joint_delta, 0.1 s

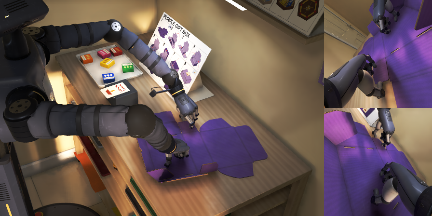R joints 98 20 -145 94 19 -15 97, 544 -77 -1, 2 0 -100, 74 68 1, 28, tips 16 17 106, 16 77 108, 7 43 74, -10 40 66, -21 39 60. L joints 85 24 -131 59 0 26 75, 648 117 1, 21 -10 -97, -26 96 -15, 30, tips 15 -15 107, 16 -77 108, 6 -44 74, -10 -40 66, -22 -39 60. Torso joints 706. Base. Camera 263 -1206 1178, 16 77 -62, 98 -20 0

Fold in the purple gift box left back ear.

R474496501478495508499510t504495501i498511505m500500500r500500500l500500500 L431537611471524557406497t501498499i500500500m500500500r500500500l500500500 T498 B500500500
